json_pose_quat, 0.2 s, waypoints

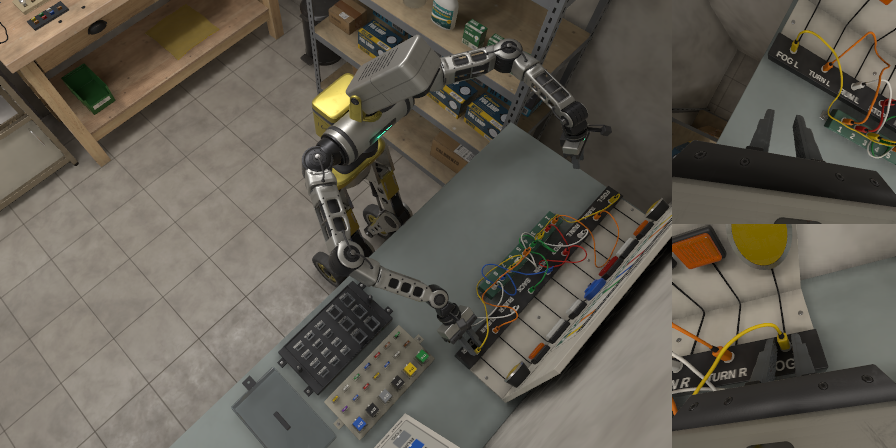R 719 -242 900, 83 -1 -56, -1 -100 0, 22. L 581 437 1013, 39 11 -91, 27 -96 0, 28. Base. Camera 726 -736 2469, -34 29 -89, 71 70 -5
{"right": {"position": [0.719, -0.242, 0.900], "rotation": [0.002, 0.883, -0.003, 0.470], "gripper": 0.022}, "left": {"position": [0.581, 0.437, 1.013], "rotation": [0.028, -0.969, -0.132, -0.206], "gripper": 0.028}, "base": [0.000, 0.000, 0.000]}

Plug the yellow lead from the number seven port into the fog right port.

{"right": {"position": [0.718, -0.242, 0.901], "rotation": [0.002, 0.882, -0.003, 0.470], "gripper": 0.027}, "left": {"position": [0.581, 0.437, 1.012]}}
